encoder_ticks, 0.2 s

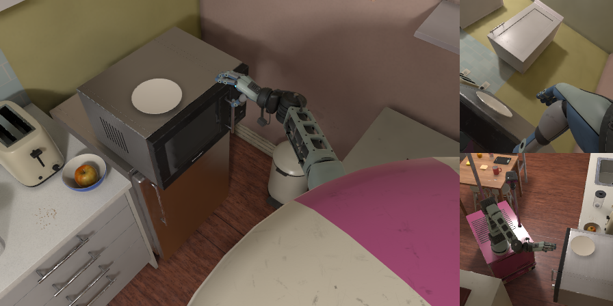R joints -5 3 -1 100 -78 -53 76, 845 154 304, 43 70 -58, 36 45 81, 81, tips 13 -10 103, 18 90 104, 3 90 105, -10 91 102, -23 85 87. Camera -19 220 1117, 60 -6 -79, -8 -100 1
1986,2079,2039,3181,1157,1447,2918,81,13,-10,103,18,90,104,3,90,105,-10,91,102,-23,85,87

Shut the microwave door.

1986,2077,2038,3179,1154,1447,2923,81,13,-10,103,18,90,104,3,90,105,-10,90,102,-24,87,86
